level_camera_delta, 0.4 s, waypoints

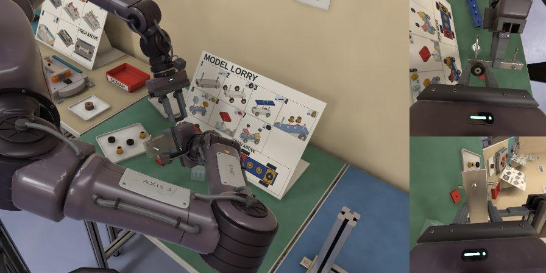R -68 678 738, -51 50 70, -29 -87 40, 44. L -51 634 794, 30 86 -40, -80 0 -59, 31. Base. Camera 807, 3 67 75, 100 -4 0

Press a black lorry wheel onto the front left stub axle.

R499499500500500500490 L503512494500500500470 B500500500
